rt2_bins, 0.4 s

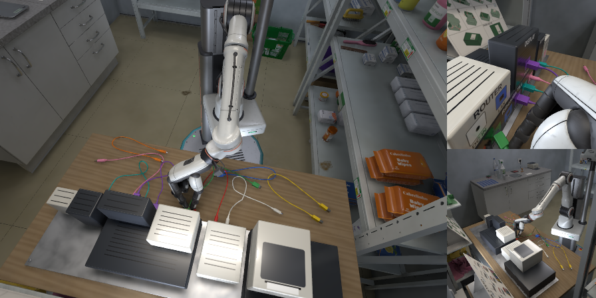R 567 -300 49, 47 -14 -87, -31 -95 -1, 5, tips 19 35 178, 26 58 173, 9 64 89, -14 61 79, -31 59 72. Base. Camera 866 -270 810, -54 18 -82, 23 97 5

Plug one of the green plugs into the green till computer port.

0 128 127 128 128 128 131 255 129 129 128 128 128 128 128 128 128 128 128 128 128 128 128 128 128 128
